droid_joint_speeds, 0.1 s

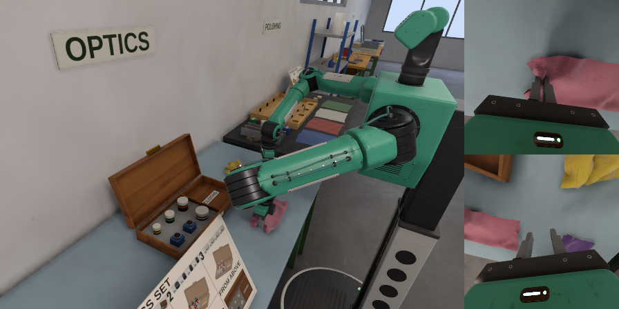R joints 87 25 -119 103 -101 61 -129, 515 -87 117, 1 0 -100, 50 -87 0, 36. L joints 69 39 -118 111 -124 60 -94, 413 171 13, 0 -2 -100, 1 -100 2, 6. Torso joints 777. Base. Camera 155 1039 829, 38 -79 -48, -88 -46 6

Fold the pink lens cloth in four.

[0.00, 0.00, 0.00, 0.01, 0.00, 0.00, 0.00, 0.67, 0.08, 0.00, 0.00, 0.13, 0.01, 0.18, 0.08, 0.93, 0.001, 0.000, 0.000, 0.00]
